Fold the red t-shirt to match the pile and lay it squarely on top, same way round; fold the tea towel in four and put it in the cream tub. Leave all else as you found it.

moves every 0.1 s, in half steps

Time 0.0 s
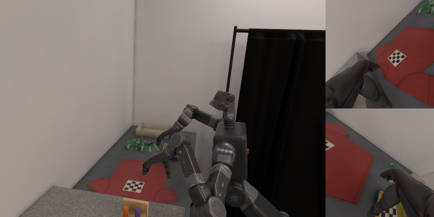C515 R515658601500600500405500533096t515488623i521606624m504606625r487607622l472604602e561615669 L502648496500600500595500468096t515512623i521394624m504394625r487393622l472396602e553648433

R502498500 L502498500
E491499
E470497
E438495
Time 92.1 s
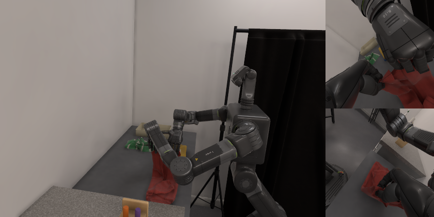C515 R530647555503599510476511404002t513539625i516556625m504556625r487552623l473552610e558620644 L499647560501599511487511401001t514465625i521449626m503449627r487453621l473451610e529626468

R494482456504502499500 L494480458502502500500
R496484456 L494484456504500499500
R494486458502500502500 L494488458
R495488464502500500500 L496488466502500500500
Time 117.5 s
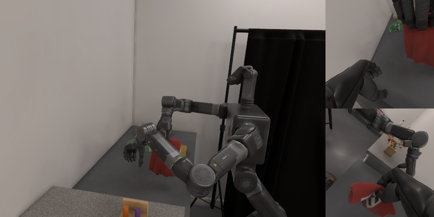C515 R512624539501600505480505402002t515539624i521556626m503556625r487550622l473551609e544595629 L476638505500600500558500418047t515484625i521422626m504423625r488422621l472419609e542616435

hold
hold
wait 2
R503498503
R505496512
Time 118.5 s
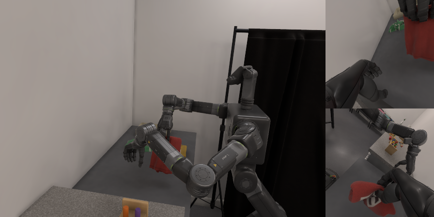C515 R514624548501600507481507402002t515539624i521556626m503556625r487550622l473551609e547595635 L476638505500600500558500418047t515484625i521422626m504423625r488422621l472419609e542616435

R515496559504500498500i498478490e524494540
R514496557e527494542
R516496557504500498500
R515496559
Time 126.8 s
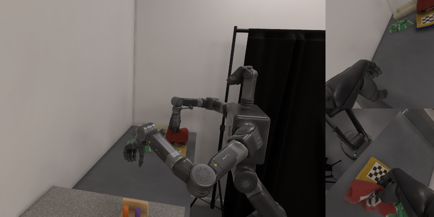C515 R535648645508586550486551415001t516539624i522555626m503555625r487550622l473551609e599599676 L476638505500600500558500418047t515484625i521422626m504423625r488422621l472419609e542616435

R497520468506500500500
R497520468506498500500
R497520470504500498500
R497522470504500498500
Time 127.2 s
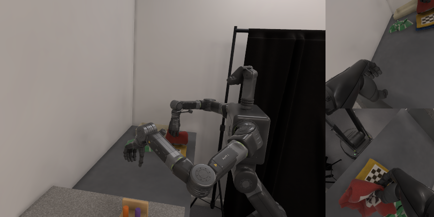C515 R533652639509584553486554417001t516539624i522555626m503555625r487550622l473551609e594602674 L476638505500600500558500418047t515484625i521422626m504423625r488422621l472419609e542616435

R497524473506500500500
R497524470
R497524473504500501500e477504490
R497522476504500498500
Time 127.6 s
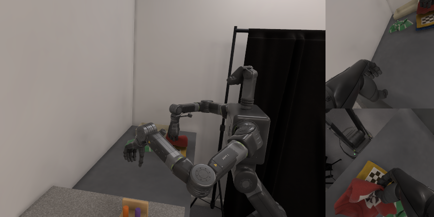C515 R533658633509583556487557419001t516539624i522555626m503555625r487550622l473551609e590604672 L476638505500600500558500418047t515484625i521422626m504423625r488422621l472419609e542616435

R499518480504500498500
R500514484503500500500
R501510490
hold
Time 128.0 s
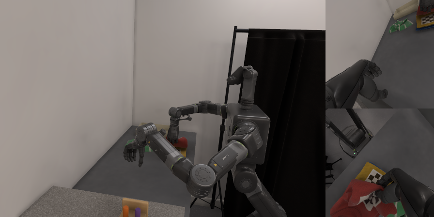C515 R532661630510581558487559420001t516539624i522555626m503555625r487550622l473551609e587605671 L476638505500600500558500418047t515484625i521422626m504423625r488422621l472419609e542616435

R501500498
hold
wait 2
R502500494
R501504490503500500500
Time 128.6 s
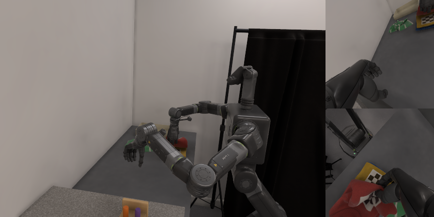C515 R532662630510581558487558420001t516539624i522555626m503555625r487550622l473551609e587605671 L476638505500600500558500418047t515484625i521422626m504423625r488422621l472419609e542616435

R501508487
R499510486506500500500
R499512483506500500500
R499512480506500500500
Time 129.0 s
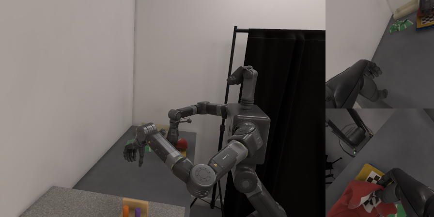C515 R532664627510579560487561422001t516539624i522555626m503555624r487550622l473551609e584607669 L476638505500600500558500418047t515484625i521422626m504423625r488422621l472419609e542616435

R499510483
R499510483504500498500
R500512484504500498500
R499512483506500500500
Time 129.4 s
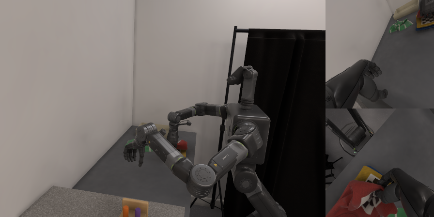C515 R531667624511577562488563424001t516539624i522555626m503555624r487550622l473551609e580609667 L476638505500600500558500418047t515484625i521422626m504423625r488422621l472419609e542616435

R498512485
R498512485503500500500
R499512483503500500500
R500512484
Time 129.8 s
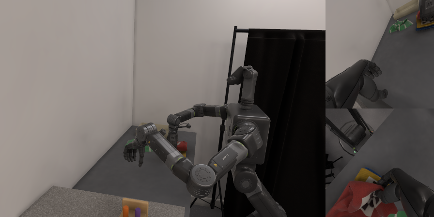C515 R530669621511576564487565425001t516539624i522555626m503555624r487550622l473551609e577610664 L476638505500600500558500418047t515484625i521422626m504423625r488422621l472419609e542616435

R499510486503498500500
R499508489
R501506490503500500500
R501504493
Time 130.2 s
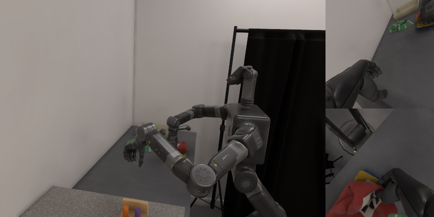C515 R530672618511575566488567426001t516539624i522555626m503555624r487550622l473551609e575612663 L476638505500600500558500418047t515484625i521422626m504423625r488422621l472419609e542616435

hold
hold
hold
hold
hold
R502498501
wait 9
Rt504530485i498482492m501494497r500501500l499502500
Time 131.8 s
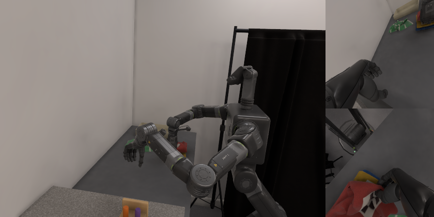C515 R530672618511574566488567427001t516539624i522555626m503555624r487550622l473551609e574612662 L476638505500600500558500418047t515484625i521422626m504423625r488422621l472419609e542616435

R501500498t501512494i499495497m501502499r500508500l499508500
R501500496t499493500i499510500m501511501r500517501l498516501
Rt498487500i497514500m500512501r501513500l500516500
R503498497t499484501i497513500m500511501r501508499l501510500
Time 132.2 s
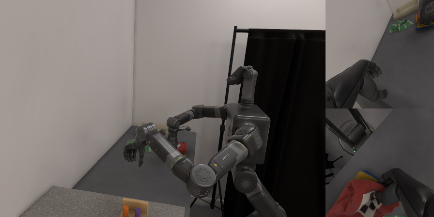C515 R530673617511574566488567427009t515536623i523560626m504562625r487561622l471562610e574612662 L476638505500600500558500418047t515484625i521422626m504423625r488422621l472419609e542616435

R503498497t500489501i498507500m500505500r500505499l501506499
R501498496t500497501i499501500m500501500
Rt500501500
hold
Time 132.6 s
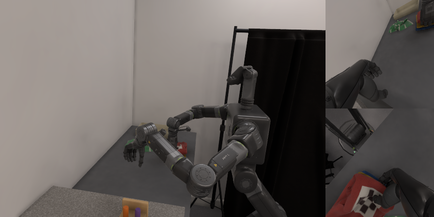C515 R530673617511574566488567427028t515525624i521569626m504569625r487569622l472571609e574612662 L476638505500600500558500418047t515484625i521422626m504423625r488422621l472419609e542616435

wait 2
R501500493t500496500i500504500m500504500r500504500l500504500
R499502486497500500500
R497502476
R495500472496500502500
